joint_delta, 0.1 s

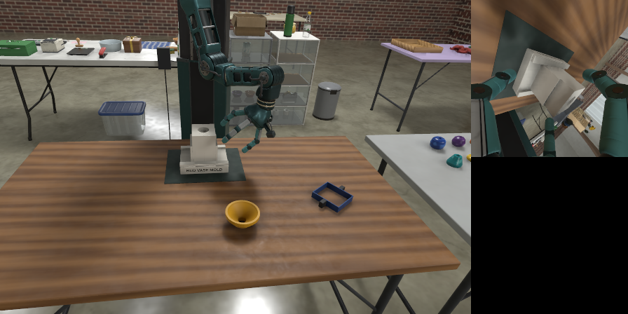R joints -57 17 87 -4 -107 130, 326 223 131, 19 -68 -71, 19 -69 70, 121, tips 0 -69 153, 59 34 152, -60 35 152. Torso joints 779. Base. Camera 1210 384 623, -83 -14 -54, -19 98 5

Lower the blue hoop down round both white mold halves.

R531519486541528489499t500500500i500500500m501500500
